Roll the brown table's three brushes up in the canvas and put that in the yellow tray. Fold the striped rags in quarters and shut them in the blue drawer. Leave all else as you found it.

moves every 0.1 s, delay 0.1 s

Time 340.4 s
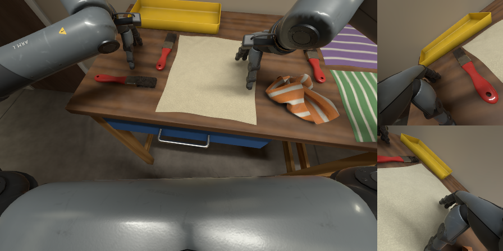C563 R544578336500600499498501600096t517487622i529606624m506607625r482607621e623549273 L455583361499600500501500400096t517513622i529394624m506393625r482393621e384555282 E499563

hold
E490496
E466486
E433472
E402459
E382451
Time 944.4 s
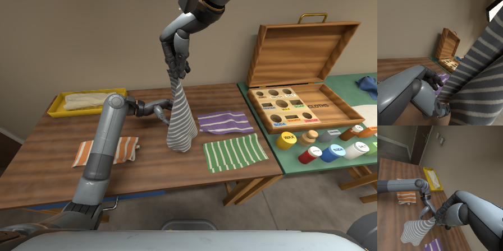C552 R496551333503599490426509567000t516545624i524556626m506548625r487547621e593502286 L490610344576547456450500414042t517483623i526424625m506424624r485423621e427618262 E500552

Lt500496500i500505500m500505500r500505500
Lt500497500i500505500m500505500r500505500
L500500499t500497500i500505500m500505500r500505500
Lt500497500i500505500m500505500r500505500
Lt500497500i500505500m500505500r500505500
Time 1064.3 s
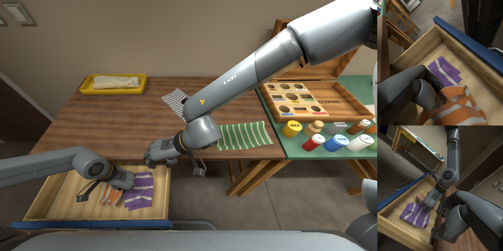C552 R478618301485599501401484506035t517521623i526572624m506572624r485572621e566509304 L432661291462593500407462500000t516465624i524449624m506449626r487452621e374555253 E500552

L501500500
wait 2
R510502499500501501500 L502500499500500502500
R522504498500502503500 L504501499500500504500
R534506497500502504500 L507501500499501506500
R542508497500503505500 L509500501499500507500
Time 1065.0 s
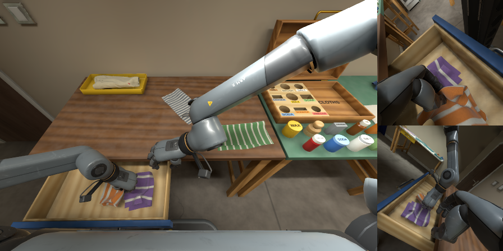C552 R484619301482598502402482508035t517521623i526572624m506572624r485572621e580515303 L434661291459591500409459500000t516465624i524449624m506449626r487452621e375558255 E500552

R544510496500503505500 L508500500500500507500
R543510495501502505500 L506501500501500507500e504508512
R542510495501502504500 L504501500500500506500
R539510496500503504500 L503500500500500505500
R524507497
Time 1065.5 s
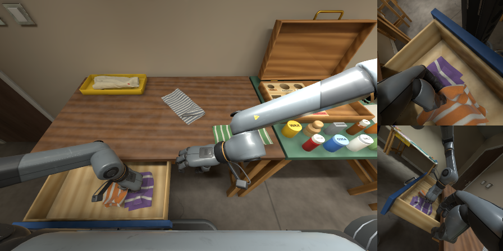C552 R507625299473596504405472513035t517521623i526572624m506572624r485572621e603522290 L436662291448585500415448500000t516465624i524449624m506449626r487452621e376563260 E500552

R508503499
hold
hold
hold
hold
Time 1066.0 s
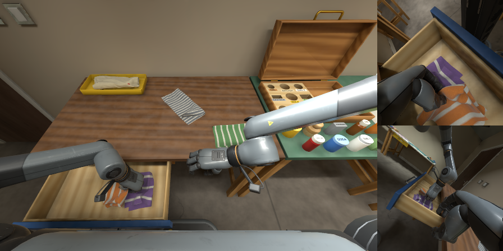C552 R511626298472596504405471514035t517521624i526572624m506572624r485572621e604521289 L436662291447585500415447500000t516465624i524449624m506449626r487452621e376563260 E500552

R501500499 L501500499
R501500499
R501500500
hold
L501500500
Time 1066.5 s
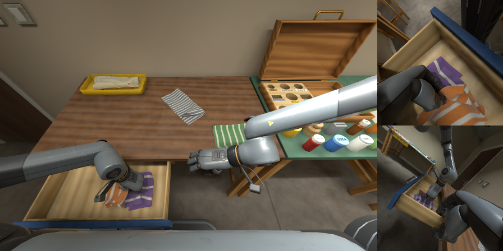C552 R511626298472596504405471514035t517521624i526572624m506572624r485572621e604521289 L436662291447585500415447500000t516465624i524449624m506449626r487452621e376563260 E500552

hold
R510502498500501502500 L501500500t504473489i499513494m500508495r500498500
R527507496501502504500e521505478 L503499500500500501500t502488495i500500498m500497498r499490501
R540511495501503506500e527507470 L506498500t501506500i502483502m500487500r498478502
R544512494501504507500e526508467 L508497500500500500500t501513501i502482501m500485500r499484500
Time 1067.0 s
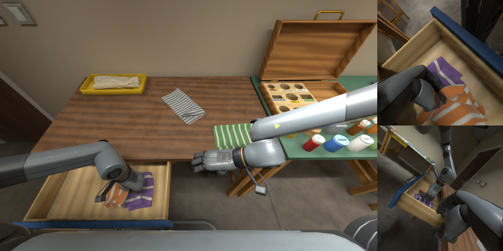C552 R519628297468594506407467516035t517521623i526572624m506572624r485572621e612523281 L438662291446584500416446500001t516464623i524446624m506446625r487446622e377564261 E500552

R544513494501504507500e524511465 L507497500500500498500t501517501i502483500m500487499r499492498
R542514494501504507500e523514462 L507497500500500496500t500510500i501493499m500490499r499494498
R540514494501504507500e521516461 L507497499500500495500t500503500i500498500m500495500
R540515494501504506500e516515466 L509497499500500494500
R542515494501504506500e512514470 L511497500500500493500i500501500
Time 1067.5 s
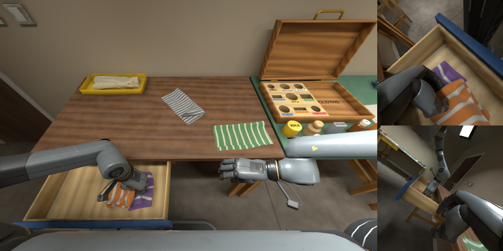C552 R542635294455589512414454522035t517521624i526572624m506572624r485572621e623531261 L442660291451587500413451500033t517478624i526428625m506429625r485429621e376564261 E500552

R541516494501504507500e509515478 L511497501500500493500
R536514495501503506500e505512489 L511497500500500493500
R526511496501502505500e503509496 L511496500500500493500
R515506498501502503500e501506500 L510493501500500494500
R506503499e500502501 L509490501500500494500
